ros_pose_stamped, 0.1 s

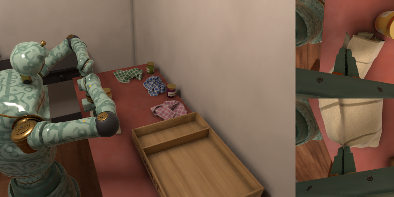R 393 -70 97, 1 -1 -100, 100 0 1, 2. L 395 113 96, 0 -1 -100, 100 -1 0, 2. Base. Camera 308 -1020 906, 28 75 -60, 93 -36 -1
right_pose: {position: {x: 0.3927, y: -0.0697, z: 0.0968}, orientation: {x: 0.706, y: 0.708, z: 0.001, w: 0.005}}
right_gripper: {position: 0.0018}
left_pose: {position: {x: 0.3955, y: 0.1131, z: 0.0965}, orientation: {x: 0.709, y: 0.705, z: -0.002, w: 0.002}}
left_gripper: {position: 0.0020}
base: {forward: 0.0000, left: 0.0000, turn_left: 0.000}

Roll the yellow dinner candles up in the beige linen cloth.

right_pose: {position: {x: 0.4026, y: -0.0722, z: 0.1175}, orientation: {x: 0.706, y: 0.708, z: 0.001, w: 0.005}}
right_gripper: {position: 0.0029}
left_pose: {position: {x: 0.4037, y: 0.1119, z: 0.1172}, orientation: {x: 0.709, y: 0.705, z: -0.002, w: 0.001}}
left_gripper: {position: 0.0030}
base: {forward: 0.0002, left: 0.0000, turn_left: 0.000}
